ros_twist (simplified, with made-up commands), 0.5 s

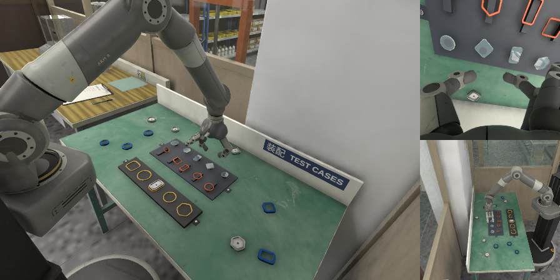R 578 -299 58, 5 0 -100, 23 97 1, 53, tips 0 -40 162, 30 123 158, 0 37 164, -30 123 158. Base. Camera -180 -493 685, 78 22 -58, 31 -95 6

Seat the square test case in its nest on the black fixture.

twist: {linear: {x: 0.179, y: -0.127, z: -0.015}, angular: {x: -0.03, y: -0.04, z: 0.14}}
gripper: {position: 0.054}
thumb: {thumb_x: 0.000, thumb_y: 0.000, thumb_z: 0.000}
index: {index_x: 0.000, index_y: 0.000, index_z: 0.000}
middle: {middle_x: 0.000, middle_y: 0.000, middle_z: 0.000}
ring: {ring_x: 0.000, ring_y: 0.000, ring_z: 0.000}
cmd_vel: {linear: {x: 0.000, y: 0.000}, angular: {z: 0.000}}
